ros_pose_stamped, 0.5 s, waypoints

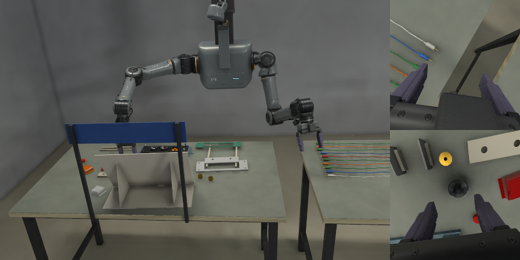R 505 -531 82, -1 1 -100, 0 -100 -1, 66. L 554 434 150, 39 15 -91, 34 -94 0, 94. Base. Camera 2129 104 958, -90 -14 -40, -12 99 -7
right_pose: {position: {x: 0.5051, y: -0.5314, z: 0.0817}, orientation: {x: -1.000, y: -0.002, z: 0.003, w: 0.004}}
right_gripper: {position: 0.0656}
left_pose: {position: {x: 0.5536, y: 0.4342, z: 0.1498}, orientation: {x: -0.962, y: -0.171, z: -0.212, w: 0.039}}
left_gripper: {position: 0.0940}
base: {forward: 0.0000, left: 0.0000, turn_left: 0.000}

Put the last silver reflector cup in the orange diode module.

right_pose: {position: {x: 0.5155, y: -0.5402, z: 0.0614}, orientation: {x: -1.000, y: -0.001, z: 0.003, w: 0.001}}
left_pose: {position: {x: 0.5532, y: 0.4346, z: 0.1508}, orientation: {x: -0.962, y: -0.171, z: -0.212, w: 0.038}}
